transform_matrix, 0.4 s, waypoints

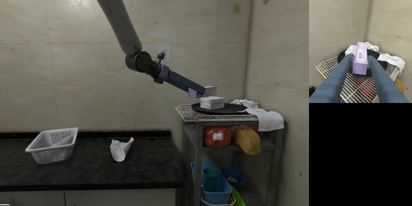R 34 -1069 398, -11 -93 -35, -99 11 0, 51. Camera -461 -223 489, 69 -71 -17, -72 -69 -1
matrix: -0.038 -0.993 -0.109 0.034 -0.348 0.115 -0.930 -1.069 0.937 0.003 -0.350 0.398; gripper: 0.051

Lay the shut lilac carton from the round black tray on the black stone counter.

matrix: 0.050 -0.989 0.142 0.110 -0.359 -0.150 -0.921 -0.943 0.932 -0.005 -0.362 0.395; gripper: 0.048
